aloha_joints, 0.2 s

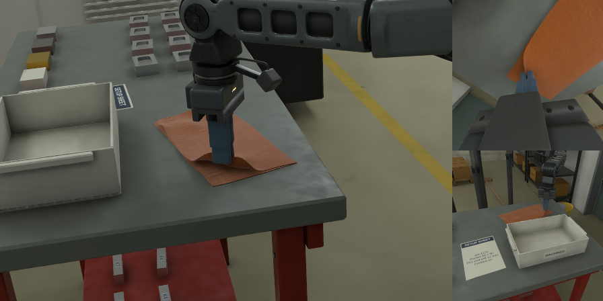R joints 8 82 88 77 -82 -89 -12, 762 -452 891, 0 -1 -100, -96 -28 1, 2. Torso joints 300. Camera 1514 144 1345, -71 -56 -42, -58 81 -8
[0.145, 1.428, 1.544, 1.349, -1.427, -1.555, -0.202, 0.02, 0.300]

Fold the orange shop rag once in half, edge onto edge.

[0.146, 1.426, 1.544, 1.341, -1.427, -1.553, -0.195, 0.43, 0.300]
